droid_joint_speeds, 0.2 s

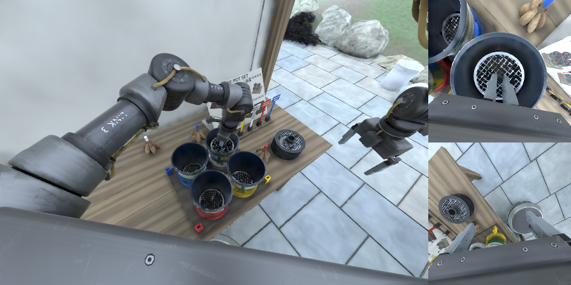R joints 125 -8 131 115 45 17 58, 461 -410 316, 0 0 -100, -94 -34 0, 110. L joints 91 -11 -125 62 -67 12 56, 575 35 153, 5 16 -99, 95 -31 0, 13. Torso joints 823. Base. Camera 123 10 751, 60 9 -80, 14 -99 0

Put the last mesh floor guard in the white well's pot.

[-0.01, 0.01, 0.00, 0.00, 0.00, -0.01, -0.01, 0.00, -0.46, -0.14, -0.15, -0.55, 0.15, -0.12, -0.24, 1.00, 0.004, 0.000, 0.000, 0.00]
